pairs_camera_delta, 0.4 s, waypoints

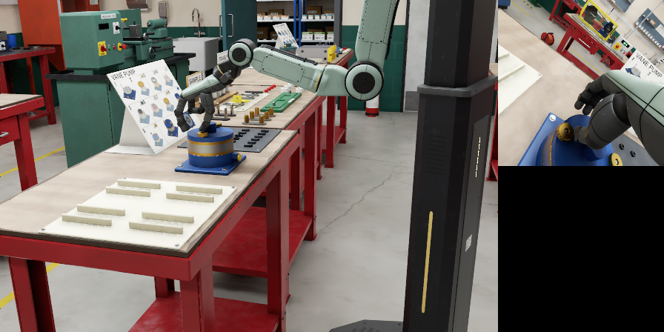R -159 -115 1588, -8 94 33, -95 -17 26, 31, tips 12 36 147, 31 86 149, 8 86 150, -13 48 80. Base. Camera 490, -2 -95 -30

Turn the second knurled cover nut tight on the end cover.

position x=+5 y=+8 z=-19 rotation rx=+0.0 ry=+0.0 rz=-0.3 grip=+17 thumb thumb_x=+8 thumb_y=-17 thumb_z=+3 index index_x=+0 index_y=+0 index_z=+0 middle middle_x=+0 middle_y=+0 middle_z=+0 ring ring_x=+0 ring_y=+0 ring_z=+0 | base forward=+0 left=+0 turn_left=+0.0
